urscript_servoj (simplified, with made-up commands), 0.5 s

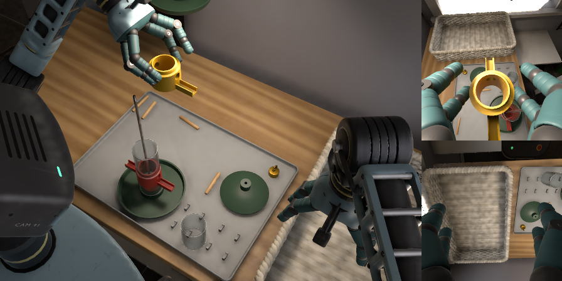R joints 8 122 18 121 -49 94 125, 338 -308 348, 0 0 -100, 0 100 0, 112, tips 19 -66 131, 19 66 131, -19 66 131, -19 -66 131. L joints 68 31 -25 99 106 -100 62, 445 73 406, -6 -78 -62, -100 7 0, 71, tips 19 44 131, 19 -44 131, -19 -35 132, -19 36 132. Torso joints 688. Base. Camera -5 -303 970, 50 31 -81, 54 -84 1
right: servoj([0.1341, 2.1270, 0.3194, 2.1085, -0.8606, 1.6384, 2.1878])
right: rq_move(0)
right: set_thumb([0.019, -0.066, 0.131])
right: set_index([0.019, 0.066, 0.131])
right: set_middle([-0.019, 0.066, 0.131])
right: set_ring([-0.019, -0.066, 0.131])
left: servoj([1.1789, 0.5444, -0.4397, 1.7262, 1.8565, -1.7390, 1.0886])
left: rq_move(92)
left: set_thumb([0.019, 0.044, 0.131])
left: set_index([0.019, -0.044, 0.131])
left: set_middle([-0.019, -0.035, 0.132])
left: set_ring([-0.019, 0.036, 0.132])
set_torso([0.688])
set_base([0.000, 0.000, 0.0000])

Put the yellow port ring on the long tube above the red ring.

right: servoj([0.1303, 2.1289, 0.3208, 2.1060, -0.8605, 1.6369, 2.1865])
left: servoj([1.0645, 0.6679, -0.3015, 1.9851, 1.9801, -1.7373, 1.2301])
left: rq_move(91)
left: set_middle([-0.019, -0.019, 0.129])
left: set_ring([-0.019, 0.020, 0.129])
